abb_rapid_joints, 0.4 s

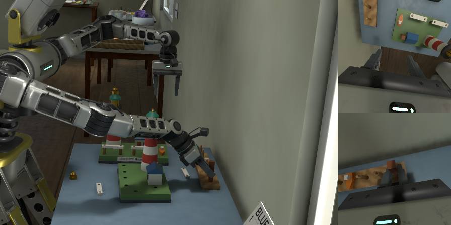R joints 68 -11 -89 37 -146 44 59, 654 87 53, 69 15 -71, 21 -98 0, 17. L joints 125 62 -123 93 -75 87 -54, 450 369 247, 0 0 -100, -98 -17 0, 68. Torso joints 392. Base. Camera 680 -1564 728, -10 96 -28, 99 13 6
T_ROB_R: MoveAbsJ [67.9,-11.2,-89.4,36.8,-145.7,44.4,58.6], vmax, fine, tool0;
T_ROB_R: g_MoveTo 16.7;
T_ROB_L: MoveAbsJ [124.7,62.2,-123.4,93.1,-74.7,87.4,-54.2], vmax, fine, tool0;
T_ROB_L: g_MoveTo 68.1;
Set_torso [391.6];
Set_base [0.0,0.0,0.0];

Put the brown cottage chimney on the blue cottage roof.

T_ROB_R: MoveAbsJ [69.1,-9.9,-88.9,39.9,-145.3,46.5,58.8], vmax, fine, tool0;
T_ROB_R: g_MoveTo 0.0;
T_ROB_L: MoveAbsJ [124.7,62.3,-123.4,93.1,-74.8,87.4,-54.1], vmax, fine, tool0;
Set_base [0.0,0.1,0.0];
